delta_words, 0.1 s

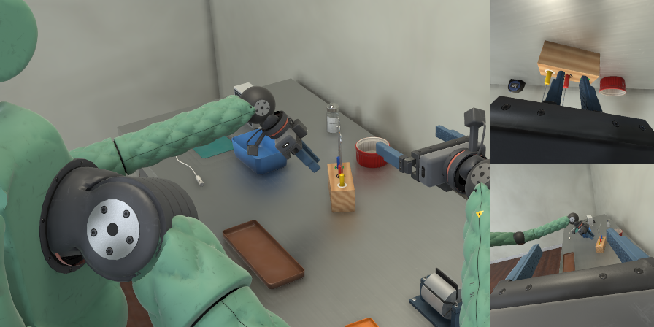R 226 670 1214, -43 7 90, 90 4 43, 110. L 84 989 1720, 61 80 -1, 2 0 100, 26. Camera 1090, -4 49 87, 100 8 0

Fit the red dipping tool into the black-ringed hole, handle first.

R right 0 L left 41 up 23 away 10 tipaway 0 open 40
